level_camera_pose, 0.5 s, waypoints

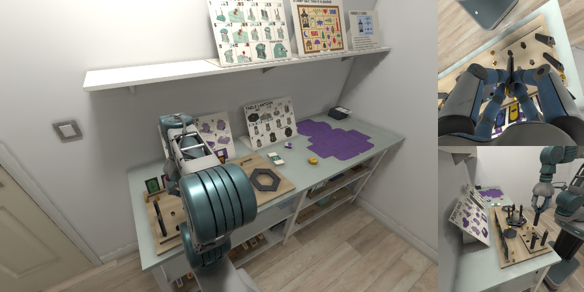R -123 511 437, 0 100 0, -67 0 74, 14, tips 0 -18 156, 16 0 156, 0 16 157, -17 0 157. Base. Camera 752, 0 58 81, 100 0 0
R469628359500600500433500574014t500500500i500500500m500500500r500500500 B500500500

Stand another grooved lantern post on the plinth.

R492621371500600500512500599000t500516491i476500486m500475484r525500485
